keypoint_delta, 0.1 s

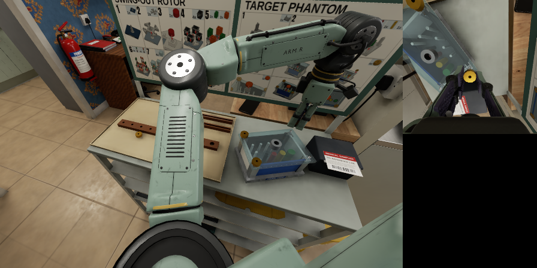R 314 339 377, 0 100 0, 49 0 87, 24. Base. Head -23 47. Camera 1347, 0 73 68, 100 0 0

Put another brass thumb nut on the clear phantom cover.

R500506500504500508496500492 B500500500
